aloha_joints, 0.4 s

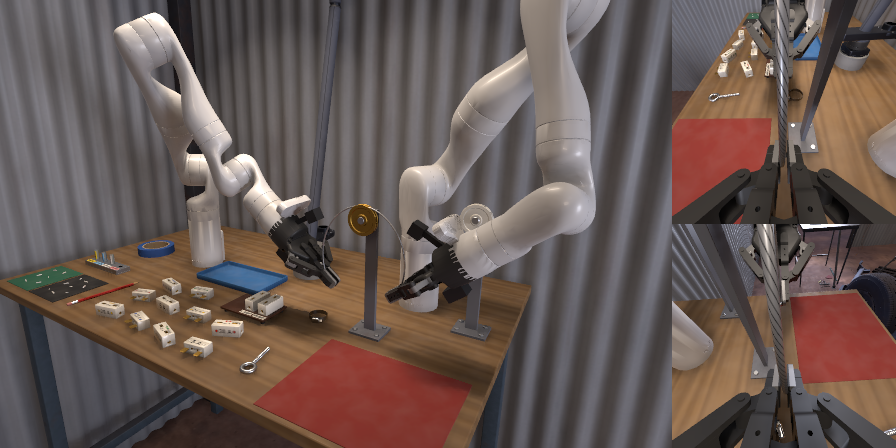R joints 30 46 -39 128 1 -33 32, 266 191 122, 9 79 -61, 99 -15 -4, 6. L joints -56 41 -13 123 -26 63 161, 282 348 123, -9 -79 -61, -99 11 0, 6. Camera 971 553 438, -87 -42 -25, -44 90 0
[-0.982, 0.711, -0.229, 2.145, -0.453, 1.098, 2.812, 0.07, 0.516, 0.808, -0.686, 2.235, 0.018, -0.583, 0.556, 0.07]

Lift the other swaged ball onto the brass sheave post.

[-0.984, 0.715, -0.230, 2.143, -0.454, 1.100, 2.813, 0.45, 0.515, 0.810, -0.687, 2.235, 0.019, -0.586, 0.557, 0.45]
